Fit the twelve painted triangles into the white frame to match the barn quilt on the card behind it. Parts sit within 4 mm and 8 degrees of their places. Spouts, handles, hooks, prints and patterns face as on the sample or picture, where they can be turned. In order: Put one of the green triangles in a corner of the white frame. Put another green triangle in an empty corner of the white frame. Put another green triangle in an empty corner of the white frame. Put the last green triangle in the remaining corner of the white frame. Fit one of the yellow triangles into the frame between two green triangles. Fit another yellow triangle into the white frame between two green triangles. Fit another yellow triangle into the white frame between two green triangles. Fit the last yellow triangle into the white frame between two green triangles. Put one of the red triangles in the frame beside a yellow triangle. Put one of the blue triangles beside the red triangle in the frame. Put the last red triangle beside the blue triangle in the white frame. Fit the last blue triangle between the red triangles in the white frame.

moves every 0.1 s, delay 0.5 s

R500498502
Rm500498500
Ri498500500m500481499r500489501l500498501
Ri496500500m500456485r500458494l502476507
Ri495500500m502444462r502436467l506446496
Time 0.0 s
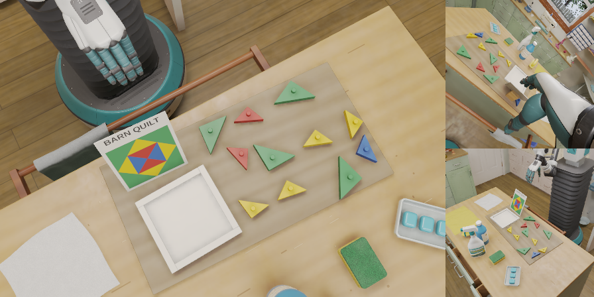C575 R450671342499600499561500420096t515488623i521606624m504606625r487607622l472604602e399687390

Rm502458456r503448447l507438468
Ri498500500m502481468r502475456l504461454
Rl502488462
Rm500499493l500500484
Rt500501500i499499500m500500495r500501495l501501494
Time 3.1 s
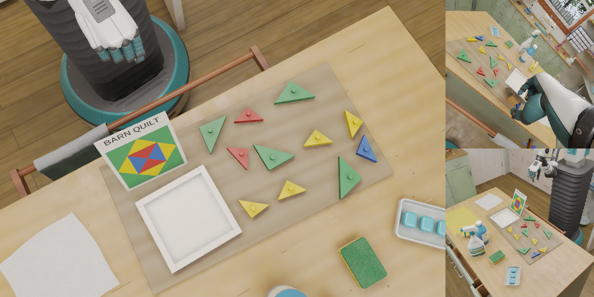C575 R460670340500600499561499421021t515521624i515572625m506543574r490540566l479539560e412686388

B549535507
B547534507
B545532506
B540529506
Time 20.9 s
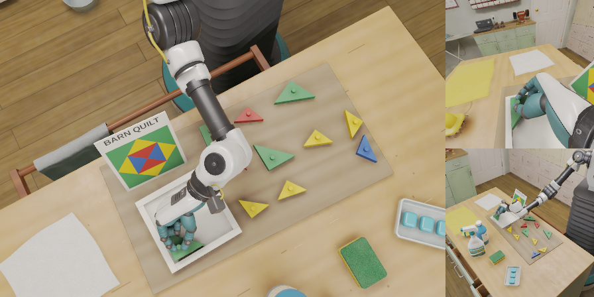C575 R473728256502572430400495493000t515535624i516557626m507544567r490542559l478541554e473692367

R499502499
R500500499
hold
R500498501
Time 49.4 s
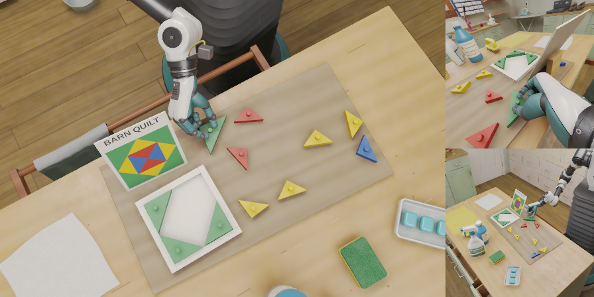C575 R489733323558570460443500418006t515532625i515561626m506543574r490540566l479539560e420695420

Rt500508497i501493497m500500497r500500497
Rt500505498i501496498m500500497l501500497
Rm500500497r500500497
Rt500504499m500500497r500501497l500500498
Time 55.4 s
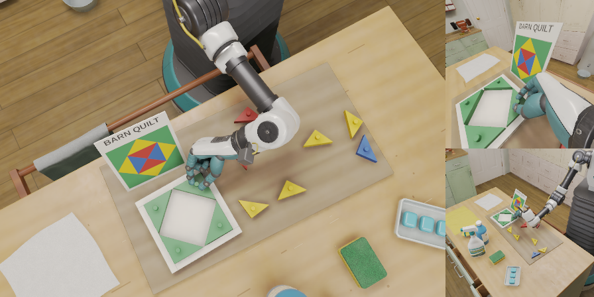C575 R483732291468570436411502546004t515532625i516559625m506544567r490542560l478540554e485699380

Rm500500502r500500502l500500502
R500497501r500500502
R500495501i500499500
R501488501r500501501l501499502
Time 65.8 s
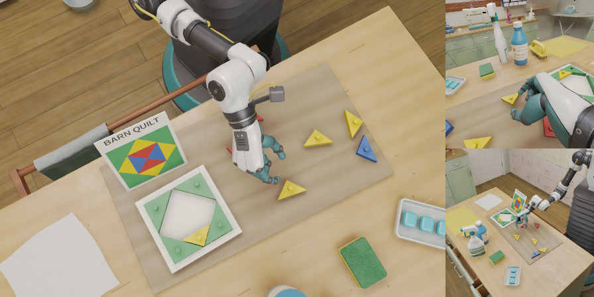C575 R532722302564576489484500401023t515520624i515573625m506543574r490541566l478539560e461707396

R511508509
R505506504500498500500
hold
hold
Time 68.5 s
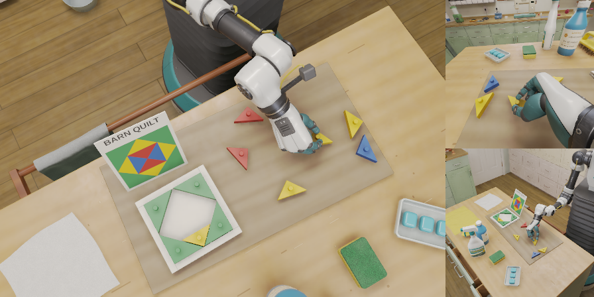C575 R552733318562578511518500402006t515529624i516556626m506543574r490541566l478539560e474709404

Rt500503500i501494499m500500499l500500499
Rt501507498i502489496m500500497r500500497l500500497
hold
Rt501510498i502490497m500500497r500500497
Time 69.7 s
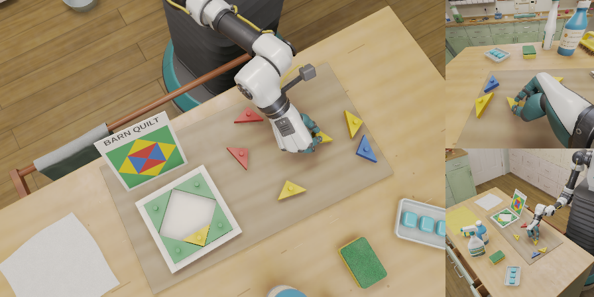C575 R552733318562578511518500402003t515529625i517550625m507543569r490540561l479540555e474709404

Rm500500502
hold
Rt500506498i500494498m500500501
Rt500507498i501493498
R501499501t500508498i501492497m500501499
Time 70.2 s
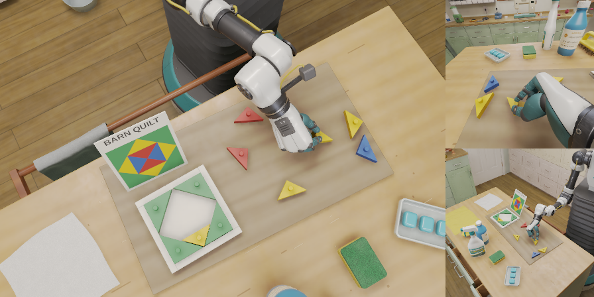C575 R552733318562578511518500402004t516529625i517551626m507544566r490542559l479540553e474709404

R501494501t500509498m500500498r499501499l500501499
R500488501i501492497r499501498l500501498
R498479500t501509498m500500498
R494473498500499500500m500501498
R484471492500497500500r500500499
R472473487500495500500
R458481481500494500500
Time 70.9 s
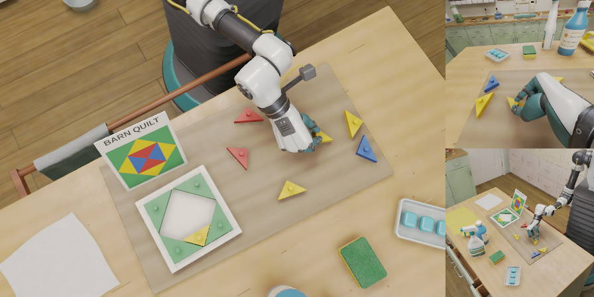C575 R552732318562578511518500402004t515529624i517551625m507544566r490542559l478541553e474709403

R448489477500493500500
R442495473500492500500
R441497473500491500500
R441498472500491500500
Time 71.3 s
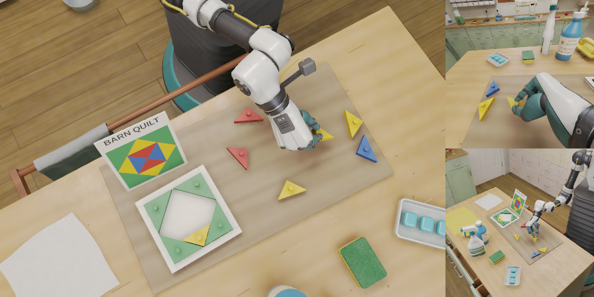C575 R546722315562578513521500402004t515529624i517551625m507545564r490542557l478541552e466707396

R442498473500491500500
R444498474500492500500t502510498i502491497m500500499r500501499l500500499
R447498475500493500500
R447498475500493500500
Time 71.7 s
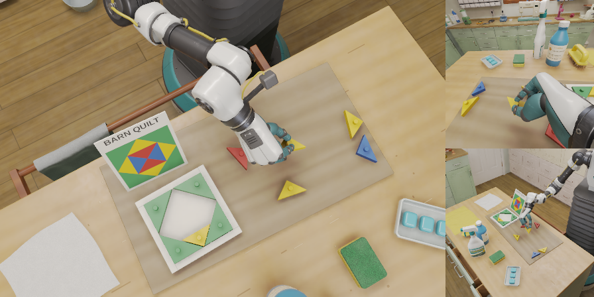C575 R527719306560578519530500404004t515529624i517551625m507545564r490542557l478541552e436693381

R446498474500492500500
R447499475500492500500t501508498i500493498
R451502477500492500500t501509497i500492497
R460508483500493500500
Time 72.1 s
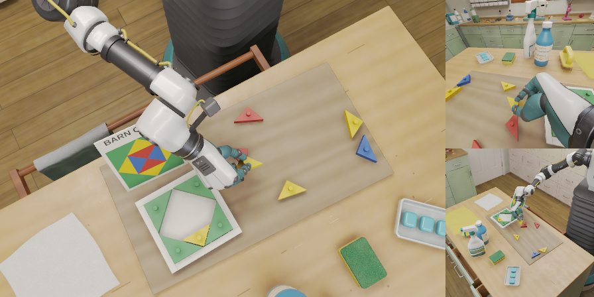C575 R504719296557578526541500409004t515530624i517551626m507545563r490543557l478541551e417669370

R473513489500495500500
R486514495500497500500
R495512499t501508498i500496499m500500501l501500501
R499507502t501506499i501498499m500499502r500499502l501500502
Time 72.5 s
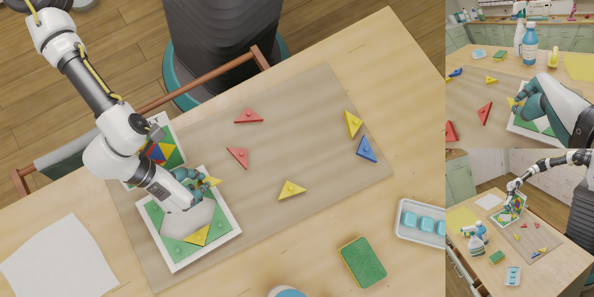C575 R482720285555578531550500413004t515529625i517550625m507545563r490543556l478541551e418661363

Rt501507499m500499503r500499503l501499502
Ri501496499m500499503r500499503l501499502
Rt500505499i500495498m500500503
hold
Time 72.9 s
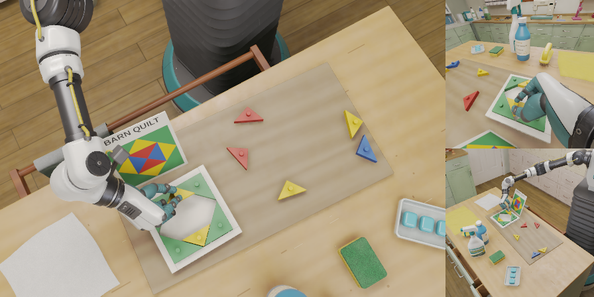C575 R472725280553577534555499416004t515528624i517549625m507545563r490543556l478541551e426666360

hold
hold
R501497502
hold
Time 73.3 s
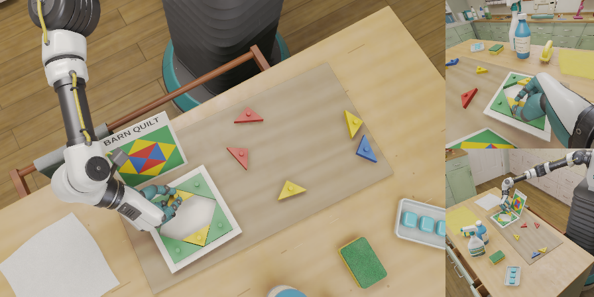C575 R472727281553578534555500416003t516530624i517552626m507544566r490542559l479540553e426667360

hold
hold
hold
R501499501500498500500
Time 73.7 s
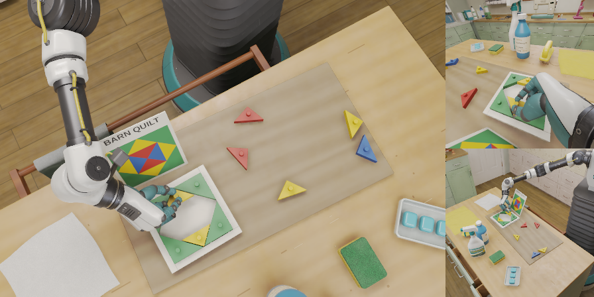C575 R472726281553578534555500416004t515529624i517552625m507544568r490542560l479540554e426667360

R502501500501496501500
R502503501
R502503502
R500503502
R501502502
R500503503
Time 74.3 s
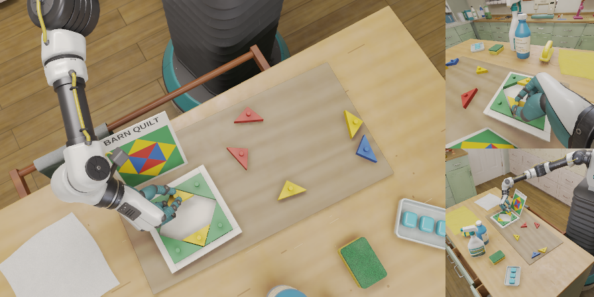C575 R471727280552578535556500417004t515529624i517552625m507544568r490542560l479540554e429667359

R500502503
R500502503
R500502503
R500501504
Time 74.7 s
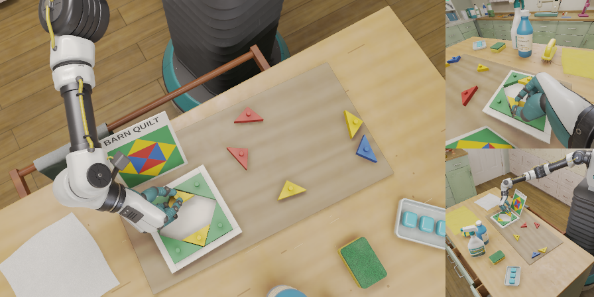C575 R472729280551578537558501418004t515529624i517552625m507544568r490542560l479540554e431669358

hold
R500498503
hold
hold
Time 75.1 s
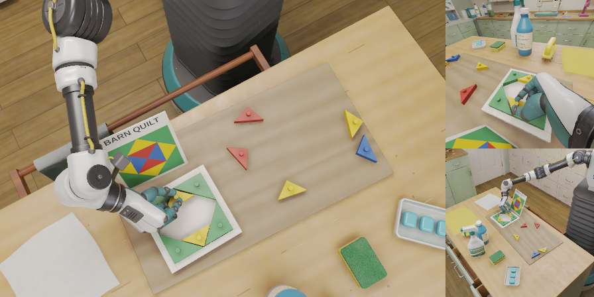C575 R472730281551578537558501418004t515529624i517552625m507544568r490542560l479540554e432669358

Rr500499501l500500501
Rt500502500i500497500r500500501
Rt500499500i500501500r500501500l500500499
Rt500498500i500502500r500501499l500500499
Rt500496500i499504500r500500499
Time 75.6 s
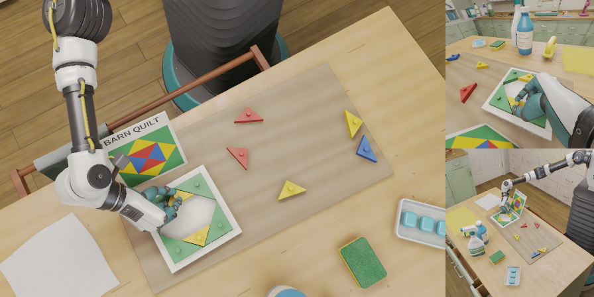C575 R471731281551578537558501418004t515529624i517552625m507544568r490542560l479540554e432669359

Rt500489500i498519500m500500502r500499501l500500502
Ri499519500r500500502l501499503
R501498502t500496500m500500502r500500503l501498503
Rt500501500m500500502r500500503l501499503
Rm500499504
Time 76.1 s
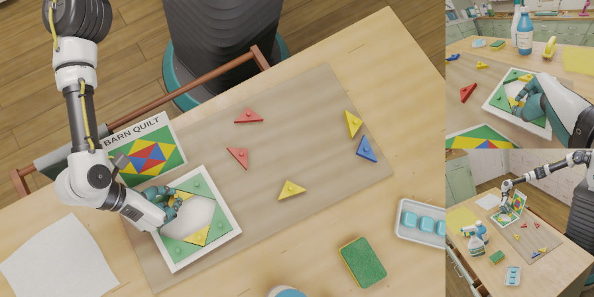C575 R471731281551578537558501418007t515527624i516554625m507544568r490542560l478540554e432669359

Rr500500502
R501496502m500500503l500500502
R501494502r500499501
R502487503r500499501
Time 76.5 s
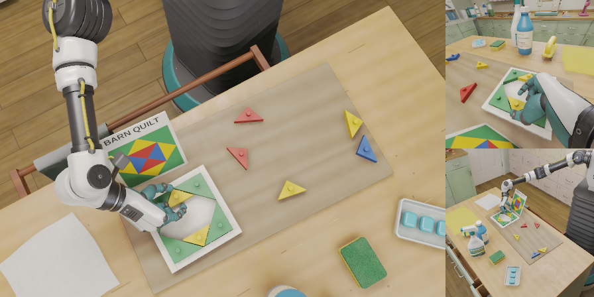C575 R471731281551578537558501418024t515520625i515572625m507544570r490542563l479539557e432669359

R504479504r500499501
R512476507500499500500r500499501
R524479512500497500500
R538486518500495500500
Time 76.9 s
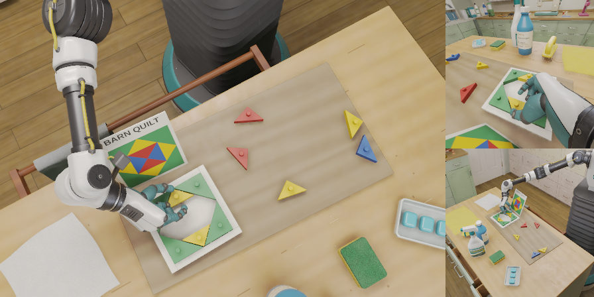C575 R471731281551578537558501418023t515521625i515573625m507544574r490541565l479539559e431669359

R550492522500494500500
R558497525500493499500
R562498526500492499500
R562498527500492500500
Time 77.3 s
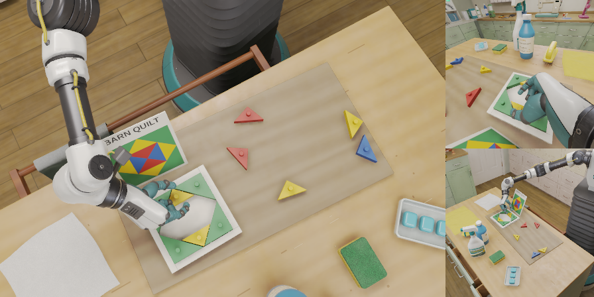C575 R476723283550578538559501419023t515521625i515573625m507544574r490540566l479539560e425666361

R561498527500492500500
R562498527500493500500
R561498527499493500500
R561498527499493500500
